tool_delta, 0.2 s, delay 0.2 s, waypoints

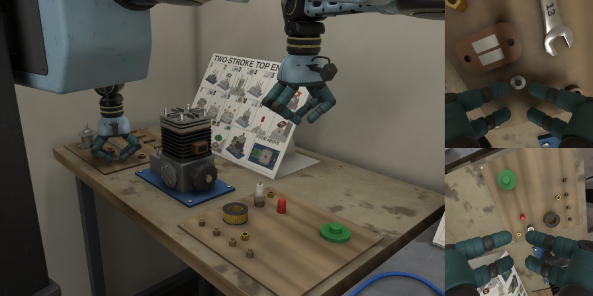R 143 217 723, 0 100 1, -93 0 -38, 14, tips 19 -15 109, 19 15 109, -19 15 109, -19 -15 109. L -292 411 1020, 0 100 0, 94 0 35, 20, tips 19 18 109, 19 -18 109, -19 -18 109, -19 18 109. Base. Camera 412, 0 34 94, 100 0 0

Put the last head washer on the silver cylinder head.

R500500500499500502501t500500500i500500500m500499500r500500499 L500499505500500501499t500500500i500500500m500499500r500500501 B501500500
